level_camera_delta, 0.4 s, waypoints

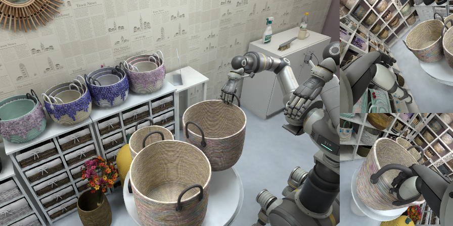R 279 776 1071, 0 100 -10, -56 -8 -83, 1, tips 15 33 103, 19 47 104, 4 46 102, -11 46 101, -23 48 92. L 412 540 703, 0 100 0, 84 0 54, 81, tips 13 10 103, 18 -89 104, 3 -89 105, -11 -90 102, -24 -88 86. Camera 1935, -2 61 79, 100 3 0

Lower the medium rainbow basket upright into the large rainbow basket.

R501490500495500504499t502530482i498488495m499498499r500499500l500501500 L501500500
